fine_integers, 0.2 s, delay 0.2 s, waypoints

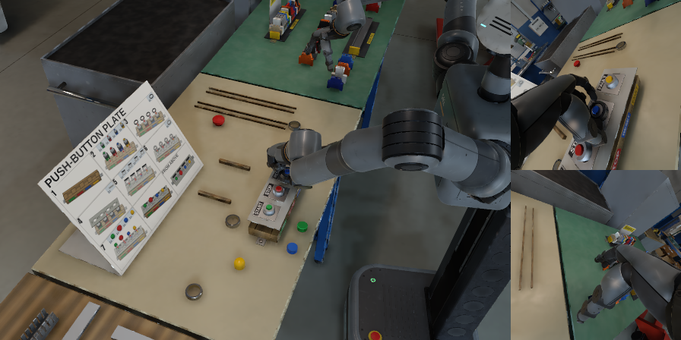R 442 -430 153, 0 0 -100, 58 -82 0, 96, tips 17 -13 122, 29 106 123, 6 107 125, -18 107 121. L 508 33 68, 0 -1 -100, -59 81 -1, 25, tips 17 -18 107, 27 -75 109, 6 -43 75, -13 -40 67. Base. Camera 455 949 991, 10 -70 -71, -99 -14 0
44217,-42960,15273,29914,9522,18,9600,1685,-1270,12194,2906,10596,12350,560,10700,12461,-1797,10679,12108,50797,3286,6814,9714,-29844,159,2517,1670,-1765,10726,2657,-7519,10893,560,-4345,7510,-1312,-4040,6669,0,0,0

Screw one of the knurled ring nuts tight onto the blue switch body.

44092,-42921,15254,29915,9525,28,9600,1682,-1267,12194,2905,10594,12350,560,10697,12462,-1797,10676,12109,50768,3484,6814,17400,-26191,151,2595,1674,-1696,10711,2629,-7433,10867,560,-4347,7523,-1311,-4057,6678,-2,0,-2
